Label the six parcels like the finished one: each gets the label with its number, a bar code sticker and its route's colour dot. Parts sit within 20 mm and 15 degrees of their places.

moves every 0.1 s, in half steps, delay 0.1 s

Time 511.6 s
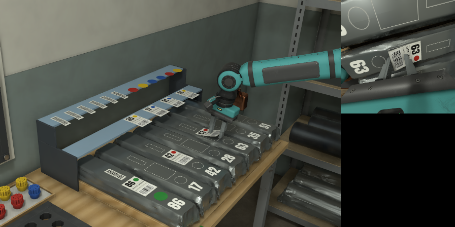C526 R551677578495600504418493557032

R505510497486500483514
R504504498494500492500
hold
hold
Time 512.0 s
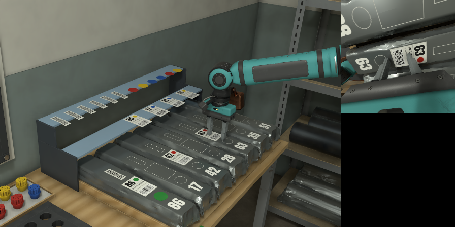C526 R552678577502600498418503557046

hold
R488480495508500512500
R470456492517500526500
R434434485527500536500
R402426478530500542484
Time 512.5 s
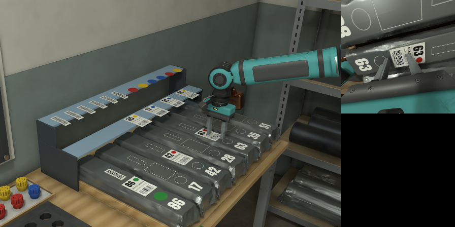C526 R549675577496600502418495557046

R372436476531500546500
R355450474531500546500
R348462476531500546500
R346470479531500546500
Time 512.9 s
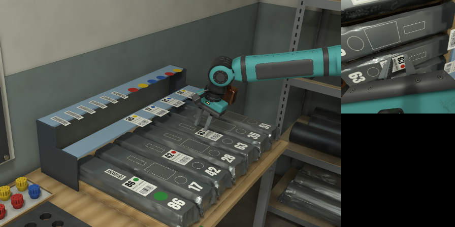C526 R528665573472594520423465554030

R342480487531500546500
R341488494530500548500
R340496504532498549500
R346504512530498548500
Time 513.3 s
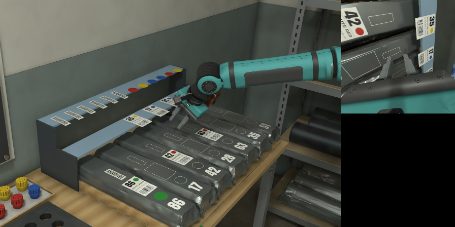C526 R504663572452580535434440546030

R371510520528498543500
R401512522524498537500
R440508520
hold
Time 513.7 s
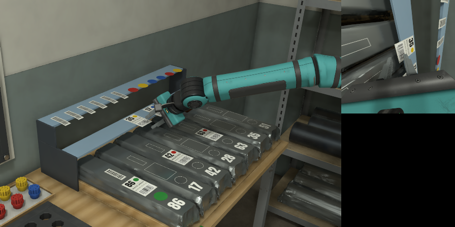C526 R487665575437564544447423537030

R489500506505500507500
hold
hold
hold
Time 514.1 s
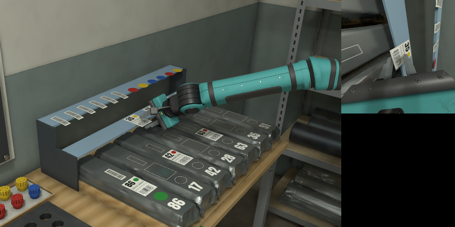C526 R485665576435562545449421535030

hold
R503488500
R503480500500500500470
R503478500
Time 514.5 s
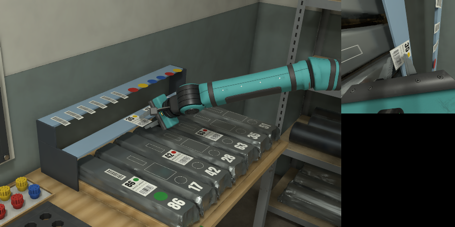C526 R485664576435562545449421535009

hold
hold
R504490501
R502472501
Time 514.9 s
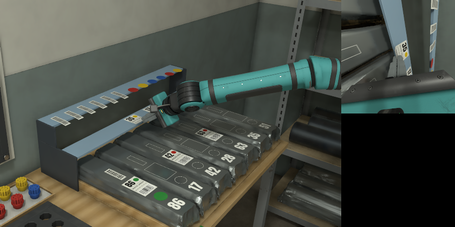C526 R485663576436562545449421535000

R500448503
R497426503
R505416504
R537422500498500499500
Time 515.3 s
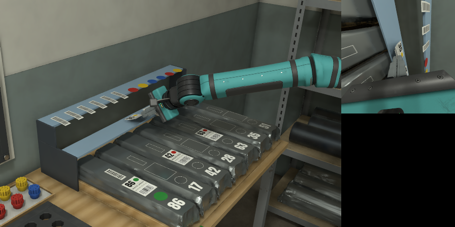C526 R485653576436562545449421535000

R574442501
R613462508497500497500
R637476519497500497500
R648490534495500496500
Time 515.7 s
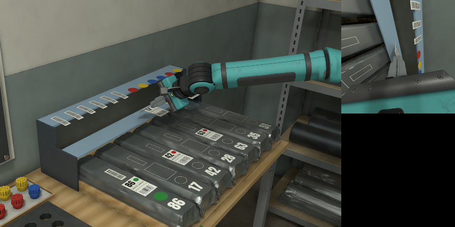C526 R498647577436563545449422536000

R652500542497500495500
R652508551497500495500
R651512552497500495500
R650518556
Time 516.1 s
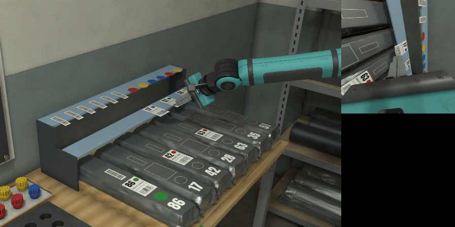C526 R520648584437565543447424537000

R650522556497502495500
R646526558497502495500
R646532558497502495500
R642540560497500495500
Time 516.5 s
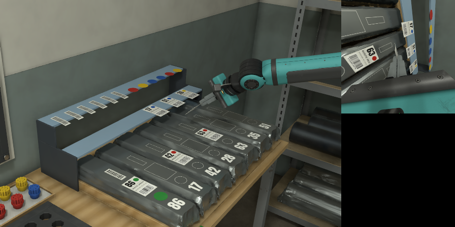C526 R542652593439567542445426539000

R634550556497500495500
R608554547
R577554533
R545540518
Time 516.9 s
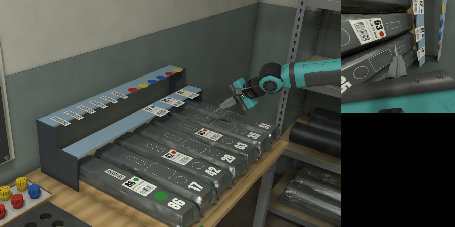C526 R560660600440569541444427540000

hold
hold
hold
hold
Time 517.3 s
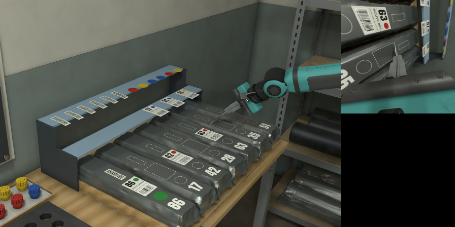C526 R562663601440569541444428540000

hold
hold
hold
R500498497
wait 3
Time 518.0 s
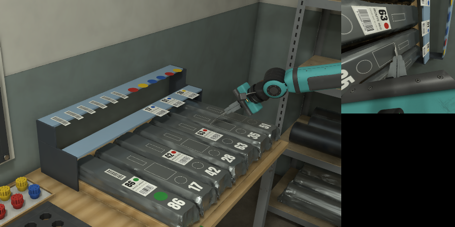C526 R562663601441569541443428540000

hold
R511514494492500488500
R520532489484500476500
R523550486478500467500
R520558486476500466500
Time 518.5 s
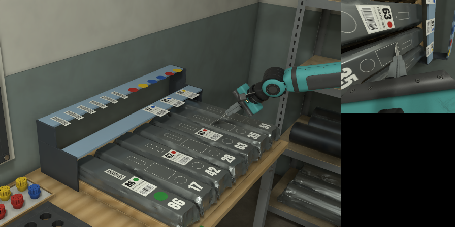C526 R564668600449578536436437545000

R515552489478500470500
R509540492481500473500
R504522495480500472500
R500510500478498467514
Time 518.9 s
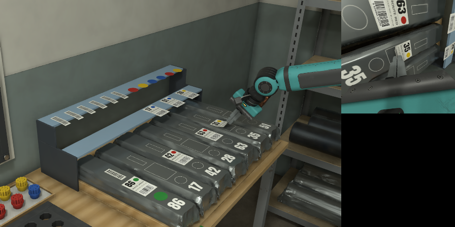C526 R566674599460587528429451550000

R499504502473498464500
R500506500472500459512
R500510500470500458500
R501514498469500457508
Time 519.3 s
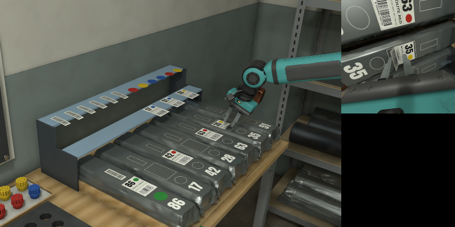C526 R566675599481597514420476556032

R503520497469500457500
R508520494470500458500
R510514495478500467500
R507508495487500481514
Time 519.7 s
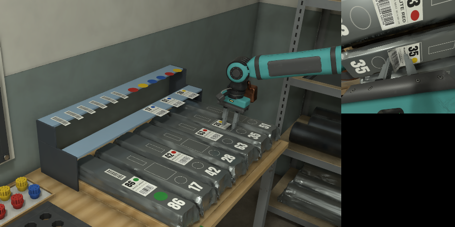C526 R566678599501600499418501557041

hold
hold
hold
hold
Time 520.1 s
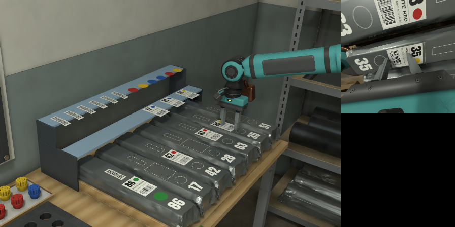C526 R566678599502600498418503557046

R488482495508500512500
R470456492516500524500
R434436485525500538500
R404426480530500542484
R375438479530500545500
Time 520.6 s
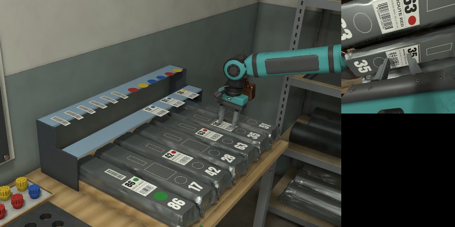C526 R559671597488599508419485557041

R357450479531500546500
R350462480531500546500
R347470483531500546500
R345480489531500546500
